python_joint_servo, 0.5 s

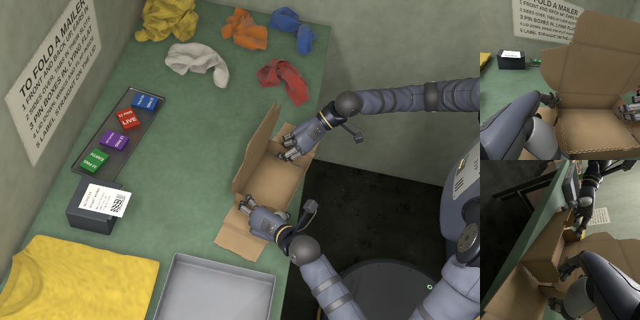R joints 24 36 -39 111 44 -51 -51, 542 -104 49, 62 -3 -78, 12 99 5, 33, tips 15 22 124, 24 70 126, 7 70 125, -10 41 60, -21 39 55. L joints 11 38 -31 110 37 -35 58, 525 103 50, 15 -73 -66, -99 -11 -10, 96, tips 15 9 123, 27 -103 125, 4 -106 125, -10 -40 66, -21 -39 60. Torso joints 690. Base. Camera 397 848 1246, 17 -58 -80, -92 -38 7
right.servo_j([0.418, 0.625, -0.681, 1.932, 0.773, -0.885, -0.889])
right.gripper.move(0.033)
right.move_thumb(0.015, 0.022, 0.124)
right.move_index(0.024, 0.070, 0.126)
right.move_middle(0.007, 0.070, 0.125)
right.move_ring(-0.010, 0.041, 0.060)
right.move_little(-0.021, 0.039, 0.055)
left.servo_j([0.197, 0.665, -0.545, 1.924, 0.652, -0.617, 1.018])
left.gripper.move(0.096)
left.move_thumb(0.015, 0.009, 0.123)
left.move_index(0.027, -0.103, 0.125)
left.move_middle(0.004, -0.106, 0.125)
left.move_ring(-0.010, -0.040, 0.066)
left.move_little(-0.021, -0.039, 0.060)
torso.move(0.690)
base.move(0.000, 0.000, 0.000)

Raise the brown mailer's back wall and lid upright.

right.servo_j([0.387, 0.620, -0.547, 2.067, 0.730, -1.109, -0.518])
right.gripper.move(0.035)
right.move_thumb(0.015, 0.021, 0.124)
right.move_index(0.024, 0.072, 0.126)
right.move_middle(0.007, 0.072, 0.125)
right.move_ring(-0.010, 0.041, 0.065)
right.move_little(-0.021, 0.039, 0.060)
left.servo_j([0.206, 0.668, -0.560, 1.912, 0.677, -0.627, 1.013])
left.gripper.move(0.080)
left.move_thumb(0.016, 0.005, 0.124)
left.move_index(0.014, -0.091, 0.127)
left.move_middle(0.012, -0.094, 0.126)
